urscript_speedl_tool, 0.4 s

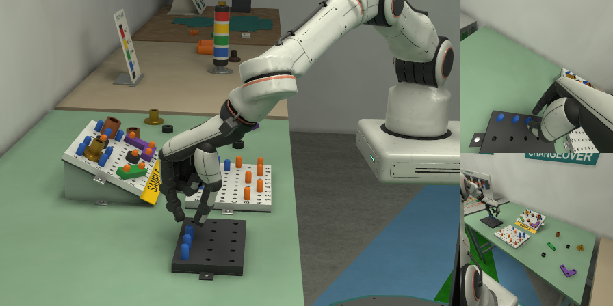R -56 525 1267, 1 100 1, -89 0 45, 7, tips 21 46 176, 22 86 178, 9 62 105, -14 57 94, -30 56 85. Camera 591, 1 31 95, 100 -3 0

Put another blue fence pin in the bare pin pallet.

speedl(in_tool([0.003, -0.001, 0.054, 0.00, 0.00, 0.00]), a=5)
rq_move(255)
set_thumb([0.002, 0.010, 0.000])
set_index([0.002, -0.015, 0.001])
set_middle([0.000, 0.000, 0.000])
set_ring([0.000, 0.000, 0.000])
set_little([0.000, 0.000, 0.000])
